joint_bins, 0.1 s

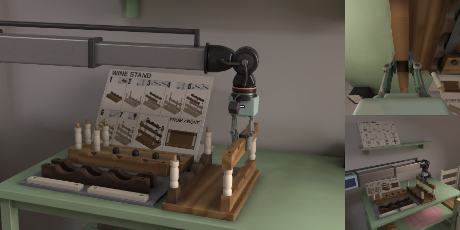R joints -9 89 288 282 0 -89 100, 1066 170 949, 0 0 -100, -100 1 0, 24. Torso joints 706. Camera 1332 -1122 1336, -33 92 -23, 94 34 1

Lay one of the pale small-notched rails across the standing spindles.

128 128 128 128 128 128 128 98 128
